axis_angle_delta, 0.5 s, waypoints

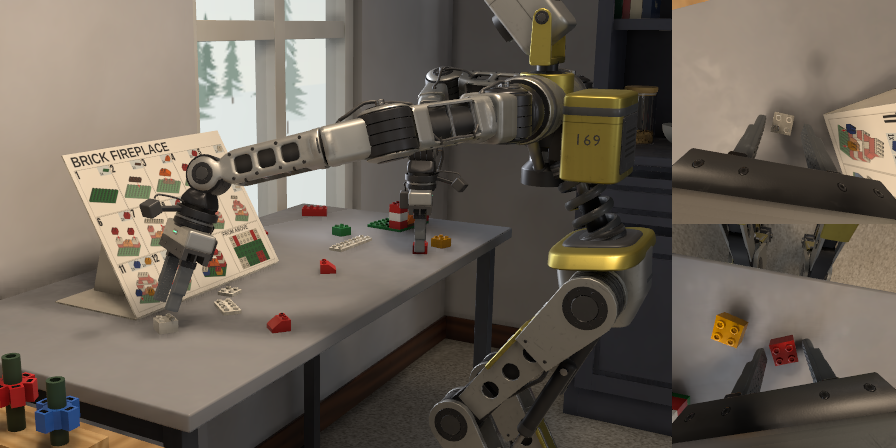R 289 27 21, 0 0 -100, -35 94 0, 50. L 445 679 53, 20 32 -93, 84 -54 0, 50. Base. Camera -439 1731 479, 47 -86 -22, -88 -48 0

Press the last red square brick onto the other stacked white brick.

right position: 0.0 0.0 0.1; gripper: 2.0
base: 0.0 0.0 0.0
